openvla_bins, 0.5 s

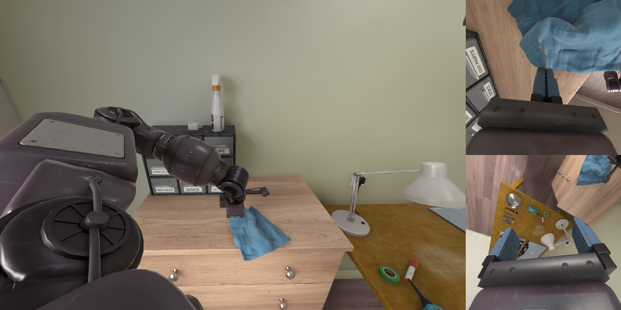R 284 -134 134, 0 92 40, -66 -30 68, 94. L 6 203 590, 0 75 67, 2 67 -74, 2. Camera 498, 0 -92 -40

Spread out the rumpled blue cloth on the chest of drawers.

128 128 128 128 128 128 255 103 130 163 71 99 105 0
